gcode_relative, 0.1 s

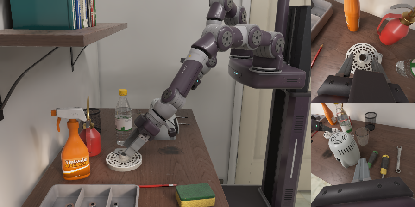R 442 157 904, 69 34 -63, 49 -87 7, 0. L 617 531 815, 66 11 -74, 17 -99 0, 56. Camera 529 1469 1246, 0 -96 -28, -100 0 1

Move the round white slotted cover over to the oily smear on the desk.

T2 G91 G1 X3.9 Y1.0 Z-4.3
